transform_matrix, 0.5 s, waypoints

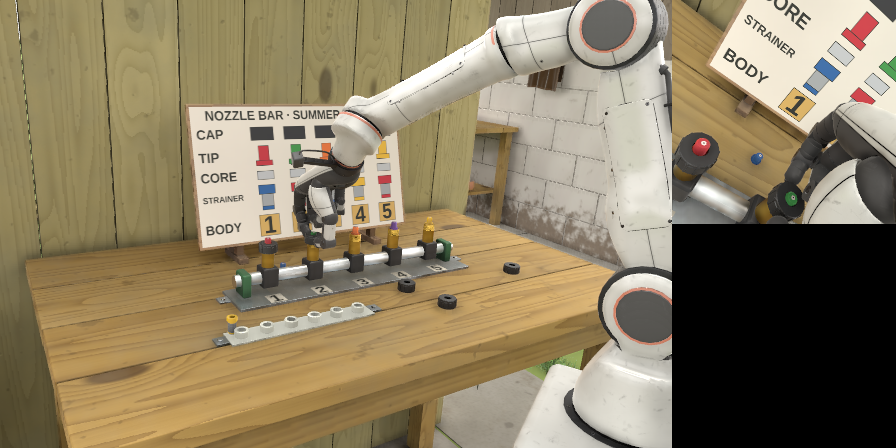R 666 -120 91, 0 -3 -100, 84 -54 2, 21, tips 24 37 155, 24 96 156, 9 61 105, -14 57 92, -30 56 82. Base. Camera 77 825 467, 48 -83 -29, -86 -51 5
matrix: 0.537 0.843 0.003 0.666 0.843 -0.537 -0.033 -0.120 -0.026 0.020 -0.999 0.091; gripper: 0.021; thumb: 0.024 0.037 0.155; index: 0.024 0.096 0.156; middle: 0.009 0.061 0.105; ring: -0.014 0.057 0.092; little: -0.030 0.056 0.082
base: 0.000 0.000 0.000

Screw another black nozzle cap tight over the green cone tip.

matrix: 0.189 0.982 0.025 0.666 0.982 -0.188 -0.021 -0.121 -0.015 0.028 -0.999 0.092; thumb: 0.023 0.036 0.155; ring: -0.014 0.058 0.093; little: -0.030 0.056 0.084
